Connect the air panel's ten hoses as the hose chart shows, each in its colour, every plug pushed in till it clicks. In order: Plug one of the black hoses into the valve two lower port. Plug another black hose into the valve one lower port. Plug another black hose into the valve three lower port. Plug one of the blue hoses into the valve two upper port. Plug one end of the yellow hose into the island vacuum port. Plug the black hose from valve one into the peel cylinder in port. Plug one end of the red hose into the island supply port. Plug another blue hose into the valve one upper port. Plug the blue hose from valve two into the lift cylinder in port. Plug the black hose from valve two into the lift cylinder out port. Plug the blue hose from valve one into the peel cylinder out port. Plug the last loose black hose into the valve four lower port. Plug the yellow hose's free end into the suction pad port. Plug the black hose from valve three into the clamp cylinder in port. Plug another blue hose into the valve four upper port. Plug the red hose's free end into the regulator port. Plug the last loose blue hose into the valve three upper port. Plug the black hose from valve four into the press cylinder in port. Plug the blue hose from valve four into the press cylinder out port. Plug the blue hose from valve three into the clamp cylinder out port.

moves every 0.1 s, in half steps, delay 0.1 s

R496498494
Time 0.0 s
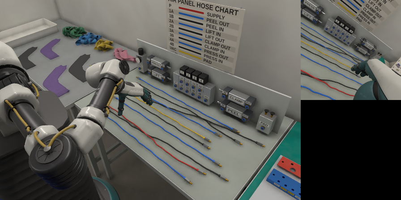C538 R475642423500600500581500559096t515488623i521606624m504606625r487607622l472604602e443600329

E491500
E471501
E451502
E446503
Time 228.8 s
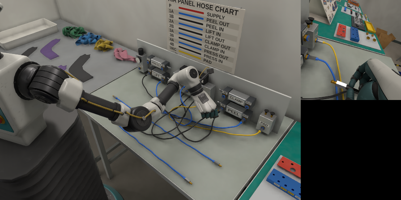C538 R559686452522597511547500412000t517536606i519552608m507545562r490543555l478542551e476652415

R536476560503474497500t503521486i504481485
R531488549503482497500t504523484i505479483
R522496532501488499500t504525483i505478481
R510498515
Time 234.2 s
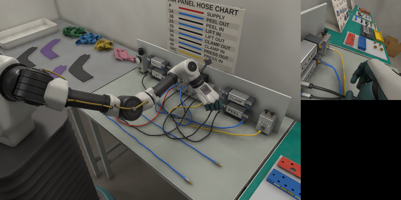C538 R558676451523596515557499418008t518531606i518563608m506544574r490541566l479539559e463643420

R502506494 B483531478
B490519486
hold
hold
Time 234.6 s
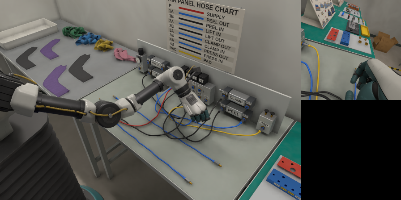C538 R544675436524596513550499414008t518531606i518563608m506544574r490541566l479539559e448642412

R500500497
hold
hold
hold
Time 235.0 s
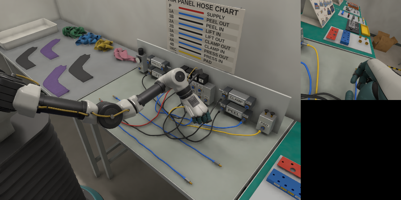C538 R546676436523596513550500414008t518531606i518563608m506544574r490541566l479539559e448642412

hold
hold
R485506479500508500500t500499500i500501500
R475514460500516500500
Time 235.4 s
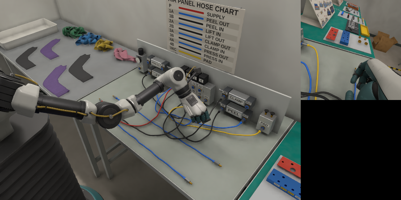C538 R545676436523596513550499414008t518531606i518563608m506544574r490541566l479539559e448643412

R464526437499526502500
R459532423499534502500
R454540414500538503500
R455540413500540503500
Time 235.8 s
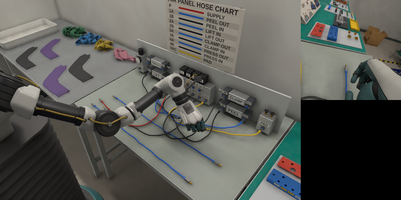C538 R539681425524597508535499407009t518530606i518564608m506544574r490541566l479539559e447647403

R455540413499540504500
R454538414499538504500
R454538414500538503500
R455538413500540503500
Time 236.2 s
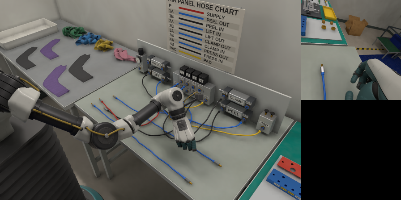C538 R531690408524597502509500400009t518530606i518564608m506544574r490541566l479539559e446650390

R455540415500538503500
R456540421500536503500
R464534434500528503500
R473524453500520503500
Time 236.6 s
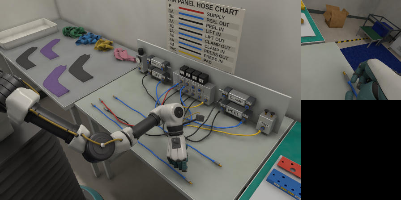C538 R523699391522598496482500402009t518530606i518564608m506544574r490541566l479539559e445649377

R483512473
R490502490500504500500
hold
hold
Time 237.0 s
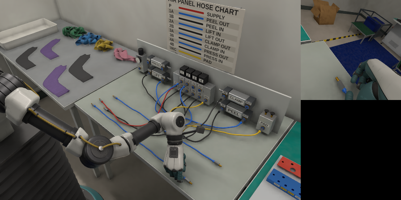C538 R520703385520598494473499404009t518530606i518564608m506544574r490541566l479539559e444648373

hold
R495518496503502500500
R495540496
R494542498
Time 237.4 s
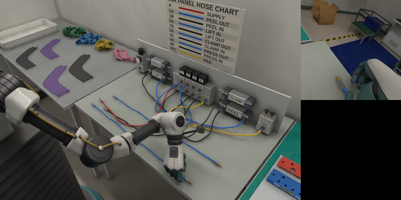C538 R520705385520598494472500404009t518530606i518564608m506544574r490541566l479539559e444649374

R494526498
R492510497
R492504497t500500501
Ri499500501
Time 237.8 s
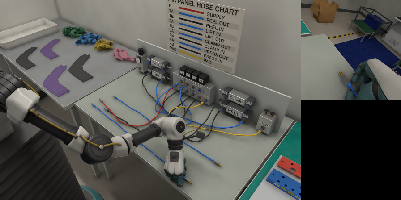C538 R520711386520598494472500404009t518530605i518564607m506544574r490541566l479539559e443652378

Rt499504501i500496501
hold
Ri500495500
Rt500504500i500495500
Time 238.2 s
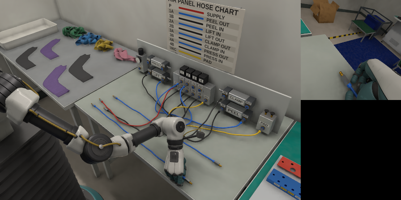C538 R520711386520598494472500404007t518531606i518563608m506544574r490541566l479539559e443652379

Ri500495500
Ri501495500
Rt500498500i501495500
Ri501495500
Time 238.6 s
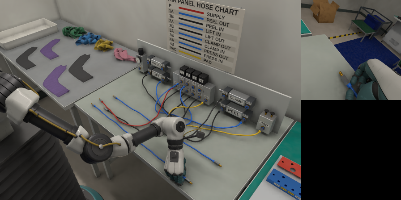C538 R520711386520598494472500404003t518534606i518559608m506544574r490541566l479539559e443652379

Ri500495500
hold
Ri500495500
hold
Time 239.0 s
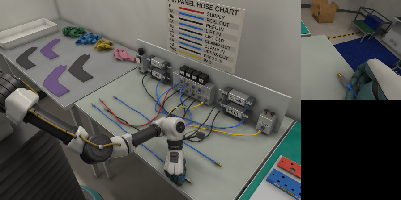C538 R520711385520598494472500404004t518531606i519556608m506544574r490541566l479539559e443652378

hold
Ri500499500
Rt501510496i502491495m500500498r500500498l500500499
Rt502519491i504484489m500500497r500500497l500500497
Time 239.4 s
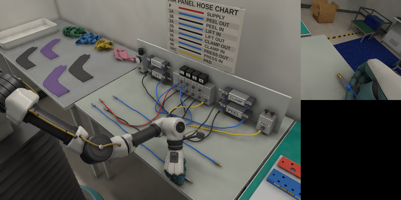C538 R520711385520598494472500404003t518531606i519555608m506544574r490541566l479539559e443652378

Rt503524486i505479483
R494494495t503523487i504481485m500500497r500500497
R492486494m500500497r500500497l501501498
R492474494i505480486m500500497l501501498
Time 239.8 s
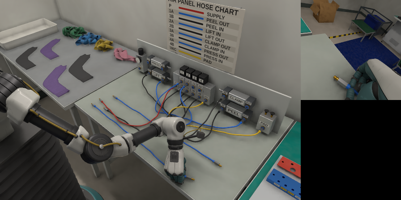C538 R520711386520598495472500404000t518536605i519551606m506544570r490541563l479540556e443652379

R494464495t502519489i504482488m500500497r500500497l501501498
R495460496t502516491i503485490m500500497l500500498
R495460496t501512494i502488493m500500497r500500497l500500498
R494474495m500500497l500500498
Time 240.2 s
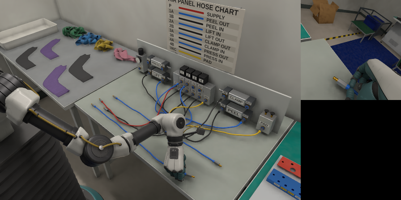C538 R520705386520598495472500404000t518536606i519551607m506544567r490541560l479540554e444649375

Rm500500497r500501497l500501498
R494496495i502488492
Rt501513493m500501498l500501499
Rr499501499l500501499
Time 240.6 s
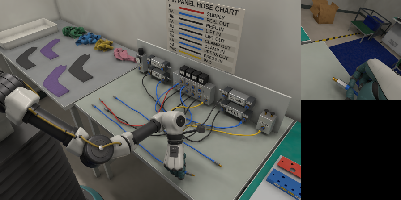C538 R520703386520598495472500404000t518535606i520551608m506544563r490541557l479541552e445648373

hold
Rr500501499
Rr500501499
hold
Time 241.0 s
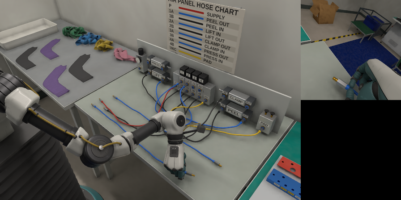C538 R520703386520598495472500404000t518535606i519551608m506545563r490542556l478542551e445648373

hold
R502486511500494500500
R512472531500488500500
R522458551500480500500
